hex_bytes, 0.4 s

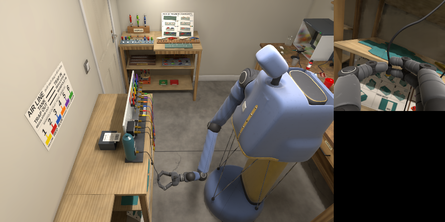R -76 1549 834, -99 8 -9, -11 -29 95, 4, tips 0 -15 158, 15 9 160, -15 13 160. Base. Camera 2076, 0 69 73, 100 0 0

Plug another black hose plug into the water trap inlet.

A698FB634BDCA1F62AFFF80080F7FA8007ED7F6800800800800800800
